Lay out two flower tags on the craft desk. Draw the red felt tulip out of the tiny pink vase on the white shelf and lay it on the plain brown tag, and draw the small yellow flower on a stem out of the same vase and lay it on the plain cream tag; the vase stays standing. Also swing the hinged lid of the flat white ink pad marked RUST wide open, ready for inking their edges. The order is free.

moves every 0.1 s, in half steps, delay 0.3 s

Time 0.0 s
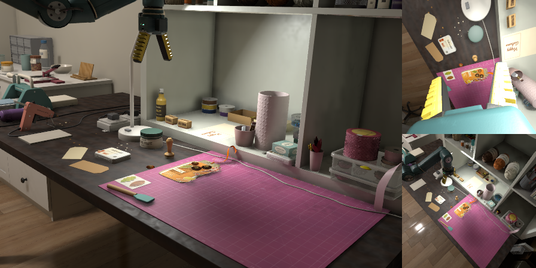C516 R462534573500600500569500573092e394499550

hold
R499502498503502501500
R494506494505508501500
R490512487510514501500
R486518480516520500500
R484522477519524501500
R482524473522528501500
R481524472524530502500
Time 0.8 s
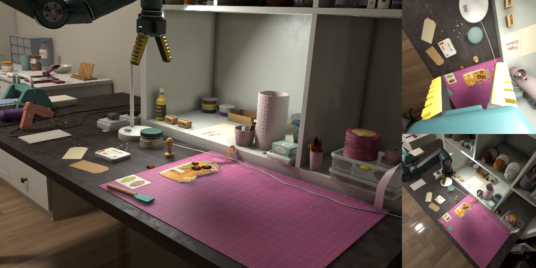C516 R461536571500600506574496567092e392500549

R479526473524530502500
R482526473522530501500
R481524472522530501500
R481524472524530502500
R481526472524530502500
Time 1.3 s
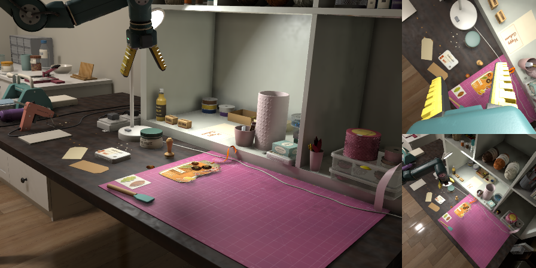C516 R456542564502597525588486545092e382502543

R482526473522530501500
R481524472522530501500
R481524472523530500500
R481526472524530502500
R482524473523530503500
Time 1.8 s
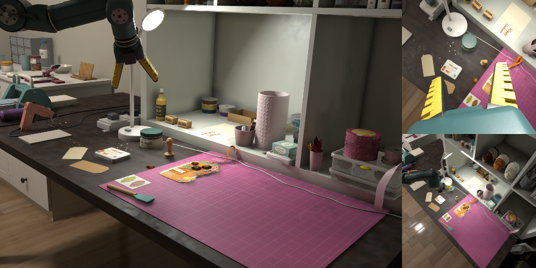C516 R450550556512588545598481511092e370503542

R483524471522530501500
R481524472522530501500
R481526472523528503500
R483526471522528501500
R483524471523530500500
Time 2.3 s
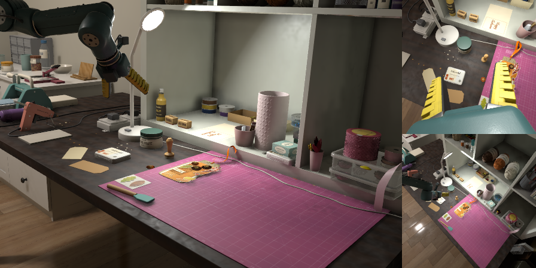C516 R446556548526577558596484479092e364503548

R482524473523530503500
R484522472522528501500
R486520476519524501500
R489516481513518502500
R491510489508512502500
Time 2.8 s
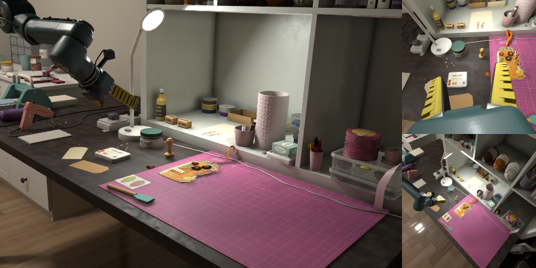C516 R441562540540565564588492453092e366505555

R496506493505508501500
R498504497503504501500
hold
hold
hold
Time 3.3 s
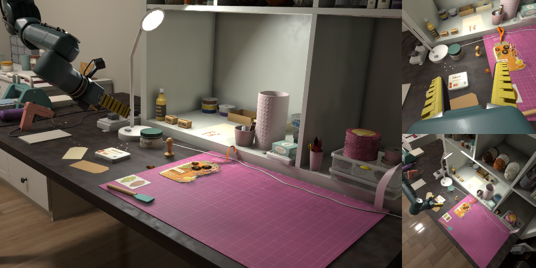C516 R438566536550557565579500439092e369506557

B495500500
B482500500
R498500501 B467500500
B457500500
B458500499
B469500499
